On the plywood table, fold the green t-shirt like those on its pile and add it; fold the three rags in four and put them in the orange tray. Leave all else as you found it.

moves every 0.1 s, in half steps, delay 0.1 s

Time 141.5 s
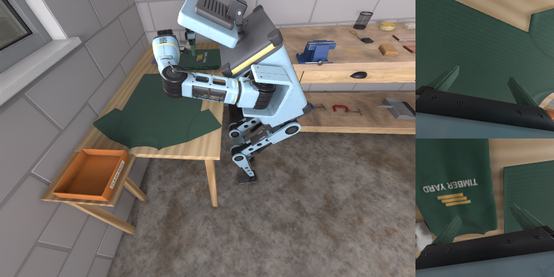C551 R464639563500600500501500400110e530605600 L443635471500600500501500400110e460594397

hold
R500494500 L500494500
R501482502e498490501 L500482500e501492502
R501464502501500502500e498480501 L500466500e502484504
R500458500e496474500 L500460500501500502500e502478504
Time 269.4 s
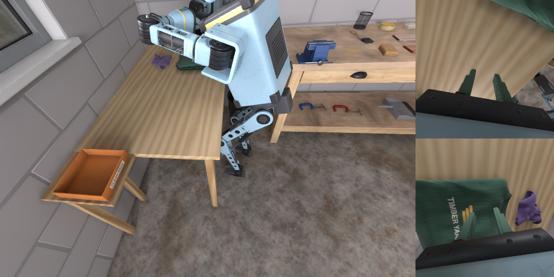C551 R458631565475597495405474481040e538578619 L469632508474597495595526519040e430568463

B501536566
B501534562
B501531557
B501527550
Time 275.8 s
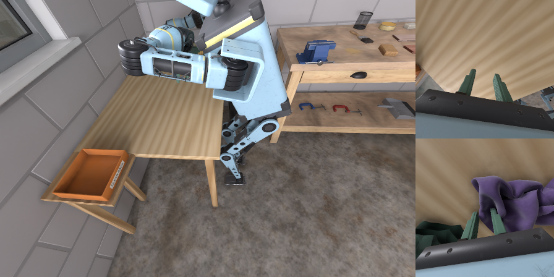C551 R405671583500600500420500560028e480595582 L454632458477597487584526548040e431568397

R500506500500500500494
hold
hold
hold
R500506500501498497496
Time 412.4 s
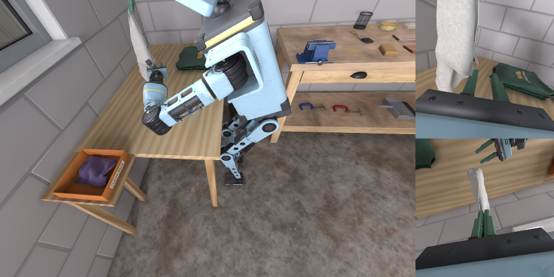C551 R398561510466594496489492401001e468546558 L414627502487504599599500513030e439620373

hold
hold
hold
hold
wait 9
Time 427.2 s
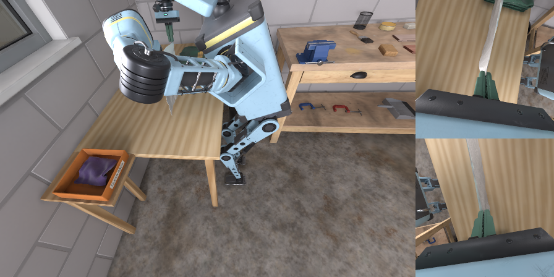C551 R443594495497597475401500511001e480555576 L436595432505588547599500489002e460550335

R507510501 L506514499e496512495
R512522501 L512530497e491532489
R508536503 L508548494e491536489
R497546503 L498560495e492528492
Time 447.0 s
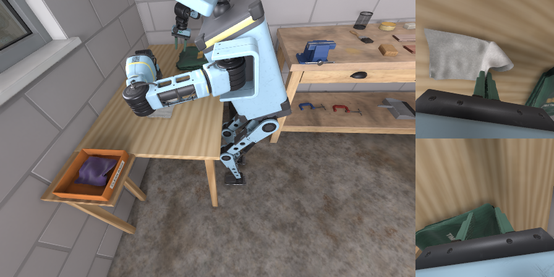C551 R444627544474597502404474511044e514575596 L416645464498595530511470595003e431594375

L494520446523500498500
L494526448525500498500
L496530451524500496500
L497534453524500496500
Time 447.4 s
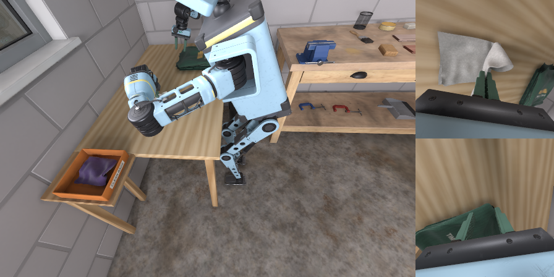C551 R444627544474597502404474511044e514575596 L415650453500588547510453588003e438602356

L497538458525500498500e543526439
L496542460525500498500
L496544462525500498500
L496540467523500497500
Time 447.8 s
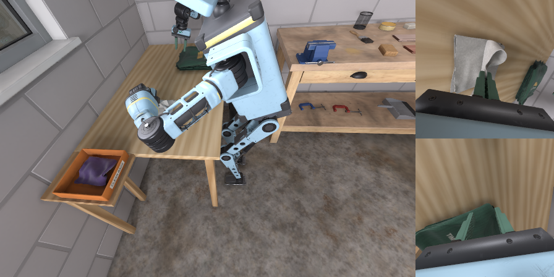C551 R444627544474597502404474511044e514576596 L414658444502578562509438578003e448608343

L498534475519498498500
L497526484515498500500
L499520487511500500500
L499510494
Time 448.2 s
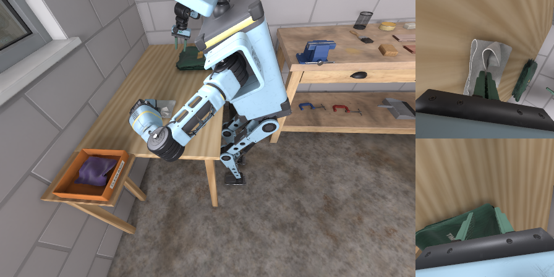C551 R444627544474597502404474511044e514576596 L414665439502569572508428569003e455614337

L499504498
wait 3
L500500500500500500511
hold
hold
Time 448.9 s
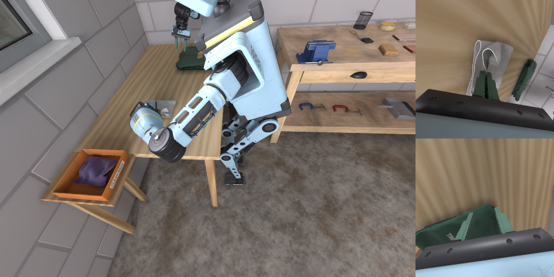C551 R444627544474597502404474511044e514576596 L413666438503568573508427568003e456615336

hold
hold
hold
L500498500500500500504
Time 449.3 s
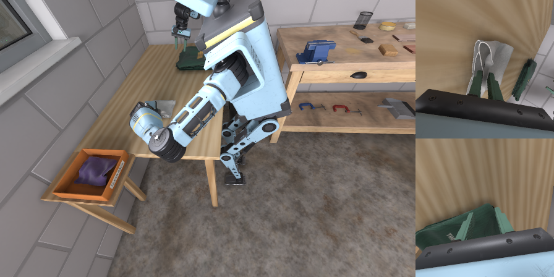C551 R444627544474597502404474511044e514576596 L413666438503568573508427568014e456615336

hold
L499498492500500500494
L498500477
L497496458496500500508
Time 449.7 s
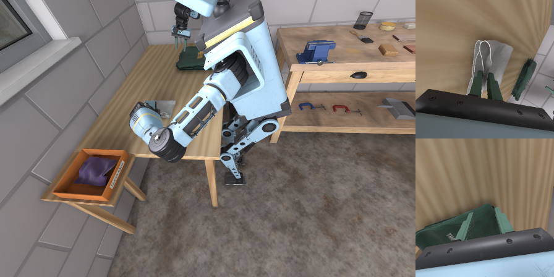C551 R444627544474597502404474511044e514576596 L413665437503568573508427568013e456615336

L494486441487500501500
L493470449479500503509
L498458470472502501500
L498450490469500503504
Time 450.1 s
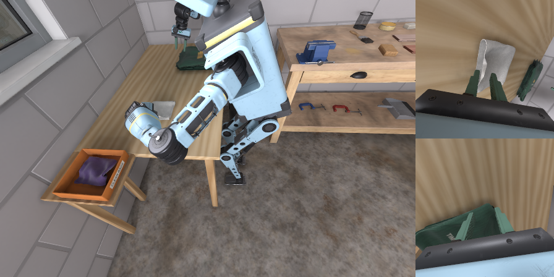C551 R444626543474597502404474511044e514576596 L412661426502576565509435576024e459610331

L500446504467500504500
L504452514467500504504
L507466521467500504500
L506478533467500504500e448470556
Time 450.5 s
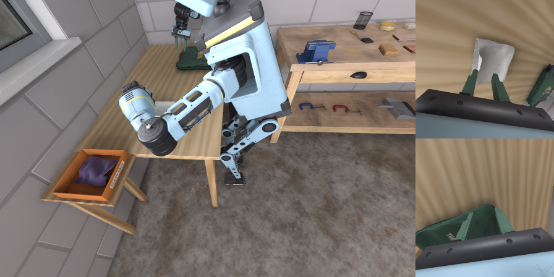C551 R444627544474597502404474511044e514576596 L413651428500590545510456589032e452602335

L507486550469500503500e441470574
L507492556473500503504e447480578
L508496553479500503500
L508498542486500502500
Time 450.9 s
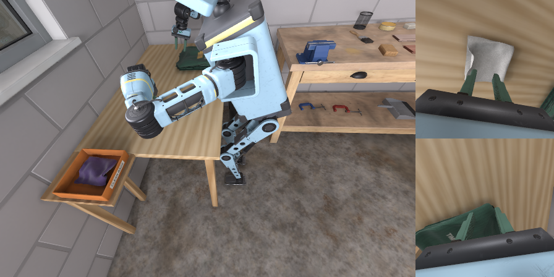C551 R444627544474597502404474511044e514575596 L414648438497597524511476597036e441596349

L505500531491500500500
L502500519496500500500
L501500508
hold
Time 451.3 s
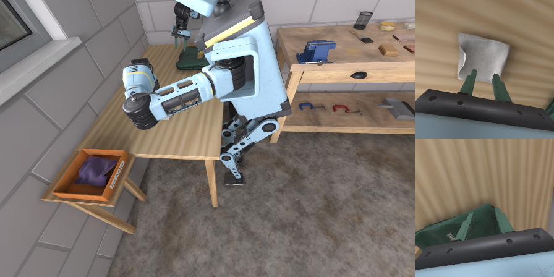C551 R444627544474597502404474511044e514575596 L415648444497598518511482598036e436595359

hold
hold
L501504513496500500500
L502508525491500500505
L504512538487502501500
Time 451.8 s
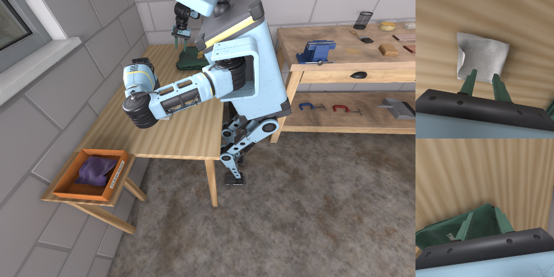C551 R444626543474597502404474511044e514575596 L415648445497599516511484598036e435595361

L504518544486502502508
L505524546485500500500
L506528543483500501500
L504534538481500502500
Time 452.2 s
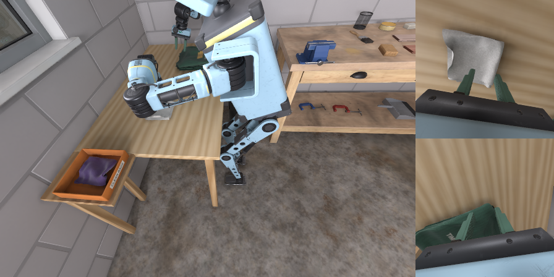C551 R444627544474597502404474511044e514575596 L416653454497600505512495599044e432596374

L502540534483500501500
L503548527485500500500
L502550519487500501503
L500546509
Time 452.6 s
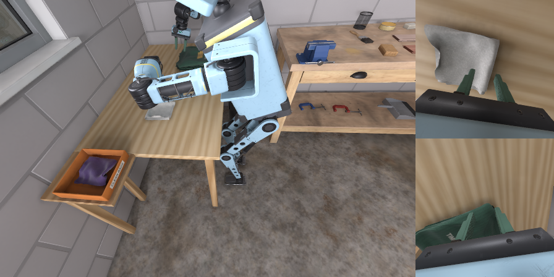C551 R444627544474597502404474511044e514575596 L417662461496600492512508599044e431598389

L501540502496500502500
L499530498
L501522497
L499512498
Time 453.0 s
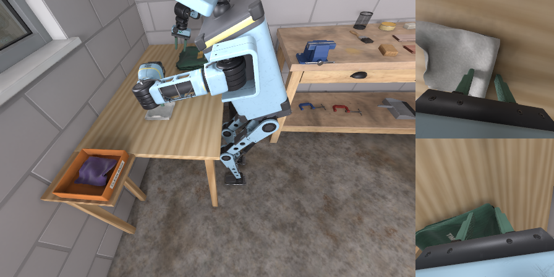C551 R444627544474597502404474511044e514575596 L417670462495599490512511599047e431602393

L499506498500500500493
L500506496
L499506494500500500490
L500506489
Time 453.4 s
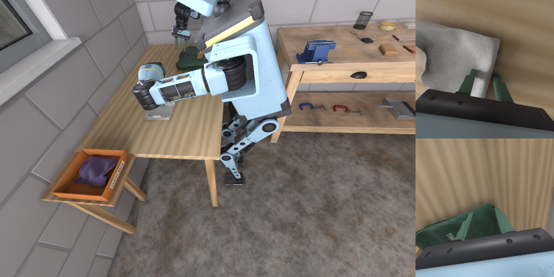C551 R444627544474597502404474511044e514575596 L417670462495599491512510599035e431603392

L499504487497500499493
L499504487
L498504490498500501491
L497504488
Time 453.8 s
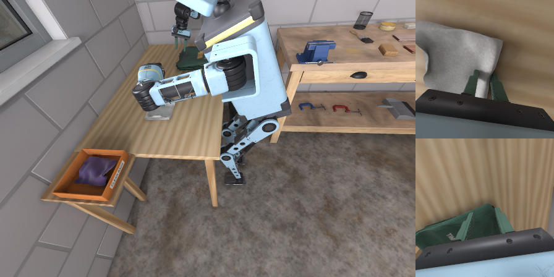C551 R444627544474597502404474511044e514575596 L417670460496599491512510599021e431603391

L499504492498500501495
L499504492
L499504492500500500493
L499504487500500500493
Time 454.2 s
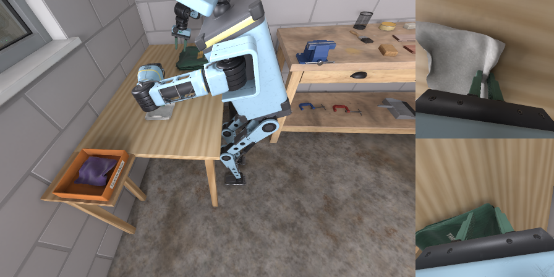C551 R444627544474597502404474511044e514575596 L417670459495599490512510599011e431603390

L499504487500500500495
L499504492500500500495
L498506496500500500495
L499506498500500500495
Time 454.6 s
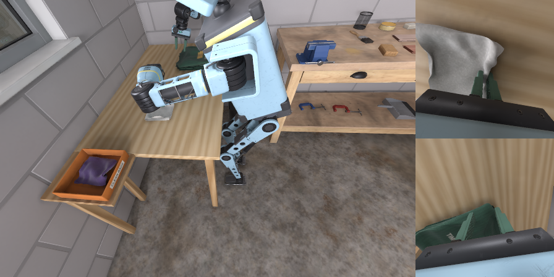C551 R444627544474597502404474511044e514575596 L416670458495599491512510599007e431603388

hold
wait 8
L499488494e497486493
L500468489502500499500
L497444484504500500500
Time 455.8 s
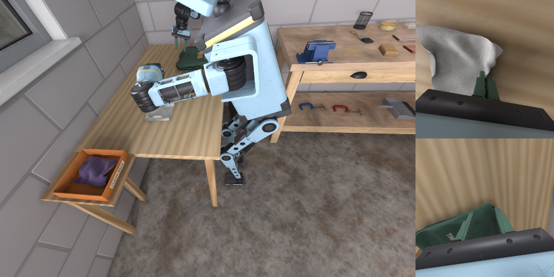C551 R444627544474597502404474511044e514575596 L416668457495599491512510599004e431602388

L496428482506502499500
L494424476506506499500
L493426470506510499490
L493428464506512499500
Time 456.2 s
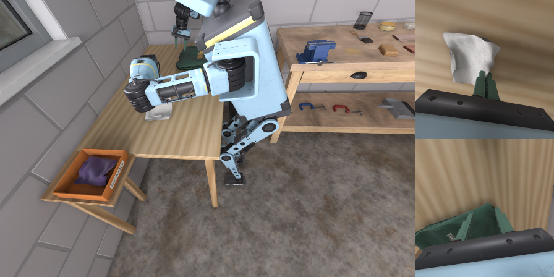C551 R444626544474597502404474511044e514576596 L416653452495600495515506599004e430595381

L489432461506514499500
L487438455504516500500
L485440450503518501500
L483444446500522504500
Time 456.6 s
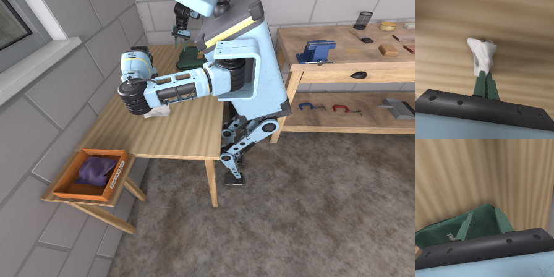C551 R444627544474597502404474511044e514576596 L413639443494600500526501597003e432588370

L479448442499526507500
L476452441497526508500
L471456439497526508500e521470454
L468460438496526506500
